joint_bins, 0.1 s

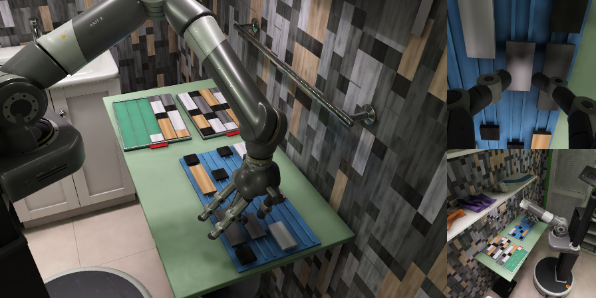R joints 6 62 -61 105 47 68 88, 405 -415 64, 0 0 -100, -93 38 0, 26, tips 0 -25 176, 30 122 159, 0 23 178, -30 125 157. Torso joints 824. Base. Camera -162 -827 818, 58 53 -62, 70 -72 3

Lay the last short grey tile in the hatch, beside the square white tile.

129 130 129 128 131 126 128 43 128 128 128 128 128 128 128 128 128 128 128 128 128 128 128 128
